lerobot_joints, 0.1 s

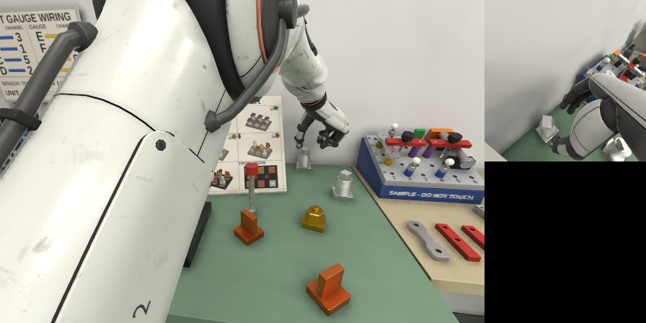R joints 16 37 65 -33 43 61, 868 -240 938, 41 20 -89, 40 -91 -2, 61, tips 21 25 177, 34 108 178, 9 108 178, -14 57 94, -30 56 85. Torso joints 361. Base. Camera 127 -115 1180, 91 13 -40, 14 -99 -1
{"j1.pos": 15.7, "j2.pos": 36.9, "j3.pos": 65.2, "j4.pos": -32.8, "j5.pos": 43.5, "j6.pos": 61.1, "grip.pos": 45, "thumb_x.pos": 21.4, "thumb_y.pos": 25.4, "thumb_z.pos": 176.8, "index_x.pos": 33.5, "index_y.pos": 107.9, "index_z.pos": 178.4, "middle_x.pos": 9.0, "middle_y.pos": 107.6, "middle_z.pos": 177.8, "ring_x.pos": -14.0, "ring_y.pos": 57.3, "ring_z.pos": 93.7, "little_x.pos": -30.0, "little_y.pos": 55.5, "little_z.pos": 84.6, "t1.pos": 361.5, "forward.pos": 0.0, "left.pos": 0.0, "turn_left.pos": 0.0}

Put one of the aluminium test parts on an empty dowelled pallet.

{"j1.pos": 14.9, "j2.pos": 42.5, "j3.pos": 58.0, "j4.pos": -31.9, "j5.pos": 42.8, "j6.pos": 61.5, "grip.pos": 45, "thumb_x.pos": 20.7, "thumb_y.pos": 25.2, "thumb_z.pos": 176.8, "index_x.pos": 33.5, "index_y.pos": 108.0, "index_z.pos": 178.4, "middle_x.pos": 9.0, "middle_y.pos": 107.6, "middle_z.pos": 177.8, "ring_x.pos": -14.0, "ring_y.pos": 57.6, "ring_z.pos": 93.1, "little_x.pos": -29.7, "little_y.pos": 55.6, "little_z.pos": 84.6, "t1.pos": 361.5, "forward.pos": 0.2, "left.pos": 0.0, "turn_left.pos": 0.0}
